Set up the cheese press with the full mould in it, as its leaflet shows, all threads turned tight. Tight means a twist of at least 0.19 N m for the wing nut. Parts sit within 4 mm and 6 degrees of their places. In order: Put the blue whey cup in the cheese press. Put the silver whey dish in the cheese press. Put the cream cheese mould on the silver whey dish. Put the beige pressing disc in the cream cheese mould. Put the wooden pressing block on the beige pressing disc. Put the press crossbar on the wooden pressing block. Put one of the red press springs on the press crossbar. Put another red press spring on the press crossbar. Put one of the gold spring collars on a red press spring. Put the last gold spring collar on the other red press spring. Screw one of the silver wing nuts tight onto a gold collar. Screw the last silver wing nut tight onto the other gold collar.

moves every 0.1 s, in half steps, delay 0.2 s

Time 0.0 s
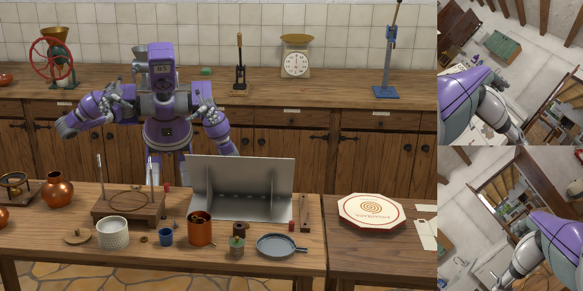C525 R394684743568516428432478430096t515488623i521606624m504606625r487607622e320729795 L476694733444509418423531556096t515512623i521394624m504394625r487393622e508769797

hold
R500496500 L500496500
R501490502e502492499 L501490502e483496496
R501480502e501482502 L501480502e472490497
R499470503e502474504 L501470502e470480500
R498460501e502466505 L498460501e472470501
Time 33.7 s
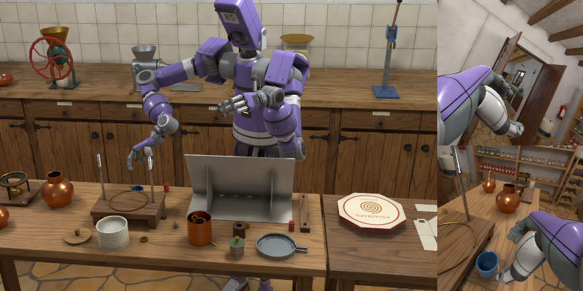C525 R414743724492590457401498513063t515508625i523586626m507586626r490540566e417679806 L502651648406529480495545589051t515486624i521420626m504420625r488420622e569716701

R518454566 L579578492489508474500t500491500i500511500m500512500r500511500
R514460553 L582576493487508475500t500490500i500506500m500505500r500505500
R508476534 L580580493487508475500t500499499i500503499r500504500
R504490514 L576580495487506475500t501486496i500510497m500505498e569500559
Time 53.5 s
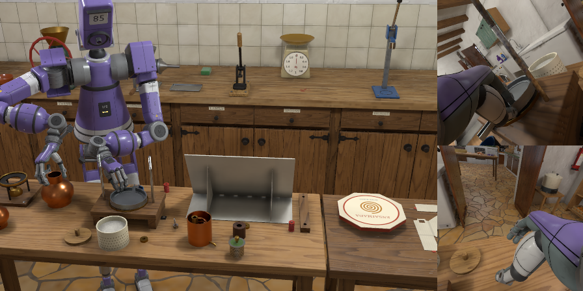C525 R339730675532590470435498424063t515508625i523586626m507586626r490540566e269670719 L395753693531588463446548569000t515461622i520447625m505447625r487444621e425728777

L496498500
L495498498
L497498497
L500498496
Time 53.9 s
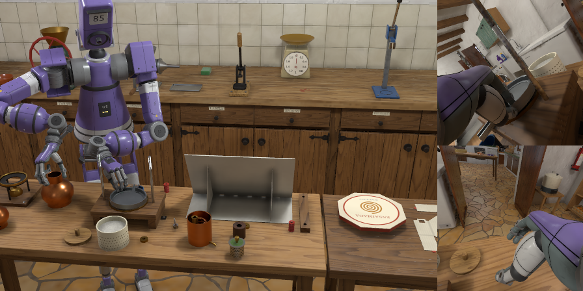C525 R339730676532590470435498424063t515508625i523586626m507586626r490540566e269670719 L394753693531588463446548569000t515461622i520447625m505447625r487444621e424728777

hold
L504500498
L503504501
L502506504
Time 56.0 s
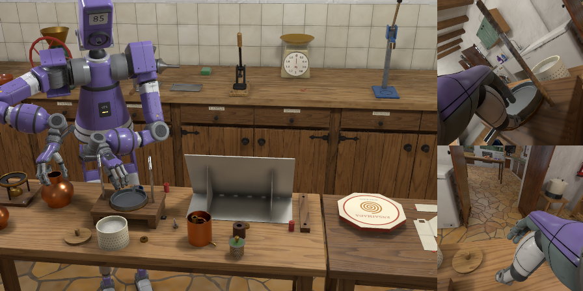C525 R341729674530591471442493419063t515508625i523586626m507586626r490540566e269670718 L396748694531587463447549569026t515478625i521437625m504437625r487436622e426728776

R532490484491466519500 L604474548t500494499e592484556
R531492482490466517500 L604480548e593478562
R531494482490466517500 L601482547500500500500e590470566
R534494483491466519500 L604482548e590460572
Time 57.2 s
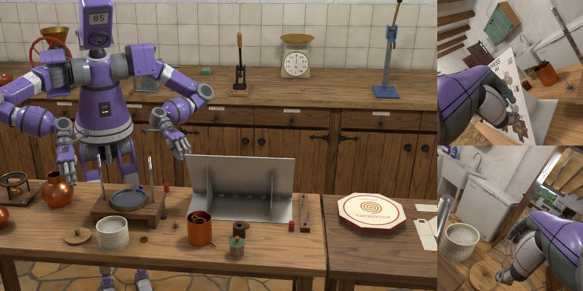C525 R362726664514593467518465408064t515508625i523586626m507586626r490540566e278667711 L460733723531588463447548569017t515469624i521437625m504437625r487436622e477700816

R533512486490466517500 L589484540
R531514486490466517500e520490487 L571486532
R531514486491466519500 L546492521
R530512485491466519500 L521496508
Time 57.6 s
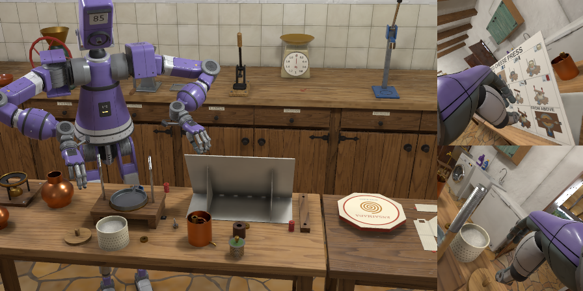C525 R369729660509593463548464420064t515508625i523586626m507586626r490540566e283666708 L481730733531588463446548569017t515469624i521437625m504437625r487436622e486669829

R530514485491466519500 L505500502
R530514485490466517500
R530514485490466517500
R530514485491466519500
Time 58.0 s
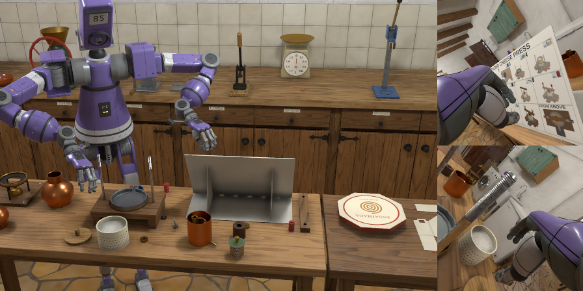C525 R375731657506591459568467435064t515508625i523586626m507586626r490540566e287664705 L483729734531587463446548569017t515469624i521437625m504437625r487436622e487666830

R530516483491468519500e537480484 L500500500500502500500
R528516484490468517500
R528516484490466517500
R528516484491466519500
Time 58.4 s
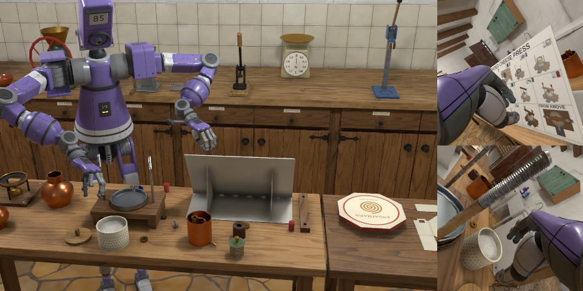C525 R381734654504589454586473456064t515508625i523586626m507586626r490540566e293662702 L483729734531587462447548570017t515469624i521437625m504437625r487436622e487666830

R530516483491466519500
R530516483491466519500
R529518485491466519500
R528518484491466519500
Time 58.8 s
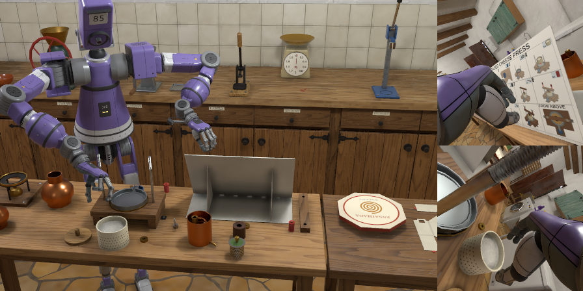C525 R387738650504586449597484480064t515508625i523586626m507586626r490540566e302658699 L483729734531587462447548570017t515469624i521437625m504437625r487436622e487665830

R526520484491466519500
R525522483490468517500
R523528483493476514500
R520536480
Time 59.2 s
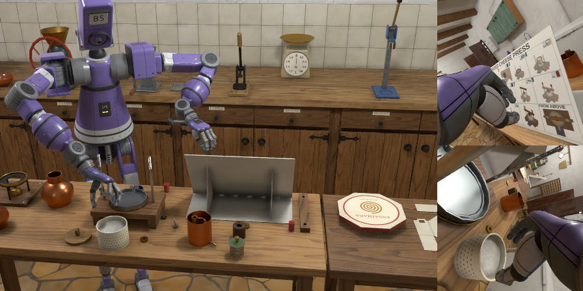C525 R393742646505583444600497505064t515508625i523586626m507586626r490540566e314655697 L483729734531587462447548570017t515469624i521437625m504437625r487436622e487665830

R515532485
R508518492
hold
hold
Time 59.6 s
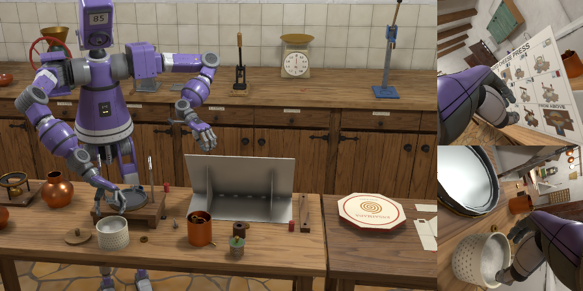C525 R396748643506582443599502513064t515508625i523586626m507586626r490540566e323659697 L483729734530588462447548570017t515469624i521437625m504437625r487436622e487665830

hold
Rt500499500i500502500
Rt500490500i500513497m500507499r500500504
Rt500475496i499527492m499521495r499507526
Rt500464487i498537484m498533489r497542547
Rt499467484i498528487m498532487r493577538
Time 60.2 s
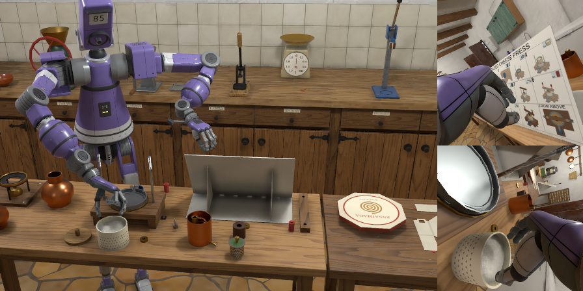C525 R397748643506582443599502513068t515505625i523589625m507587626r490540567e323659697 L483729734530587462447548570017t515469624i521437625m504437625r487436622e487665830

Rt498480486i499518489m498525487r498577514
Rt500492492r501548494
Rt501497496r503517493
Rr502510494
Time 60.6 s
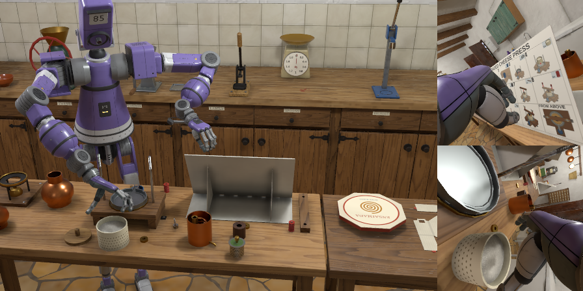C525 R396748643506582443599502513096t514467610i521626610m505624612r484608615e323659697 L483729734530587462447548570017t515469624i521437625m504437625r487436622e487665830

R499508498t500504504i499495505m500495505r502500502
R499522492m500495504
R499538487i500494505m500495505r500496504
R500550485t500504503i500496503m500496503r500498502
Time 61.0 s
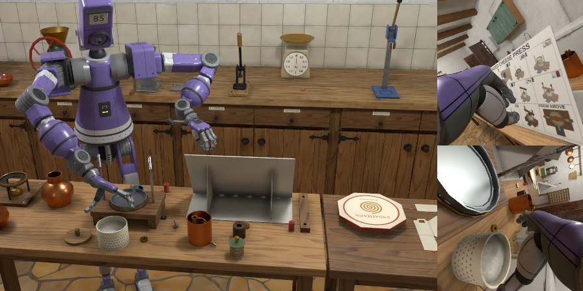C525 R396748643506582443599502513096t515465607i521629608m504629609r487628607e323660697 L483729734530587462447548570017t515469624i521437625m504437625r487436622e487665830

R500552485t501502501i500496502m500499500r500499501
R501544487t501509505i500492504m500496501
R500530489t500502501i500499500m500499501
R502516495t500503502i500497501m500498501
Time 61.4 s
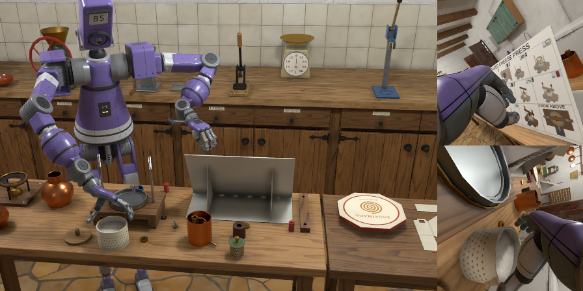C525 R396758640506582443599502513096t515470612i521622614m504623614r488623611e326669698 L483729734530588462447548570017t515469624i521437625m504437625r487436622e487665830

Rt500495497i500504498m500501500
R500502500t500499500i500500501m500499500
Rt500507504i500496502m500497501r500494505
Rt500502501i500497502m500497503r500495503
